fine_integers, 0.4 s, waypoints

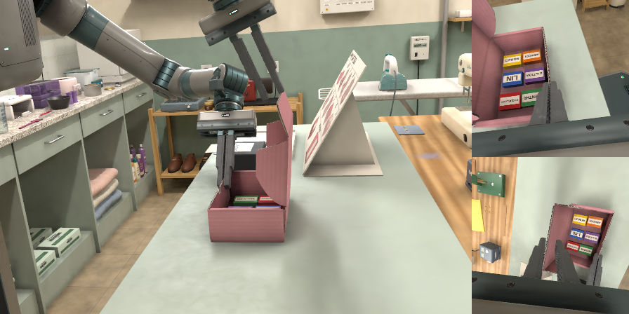R 628 -114 263, 37 -4 -93, -92 9 -37, 20. L 522 -24 57, -8 -67 -74, -99 13 -1, 2. Base. Camera 590 -998 406, -4 96 -29, 100 2 -7
62829,-11440,26305,-19190,21215,-4191,1983,52151,-2386,5674,16576,-18921,6467,245,0,0,0

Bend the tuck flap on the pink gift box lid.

63686,-11532,26548,-26775,13598,-4396,2198,52138,-2314,5725,16548,-18860,6460,0,-3,-50,0
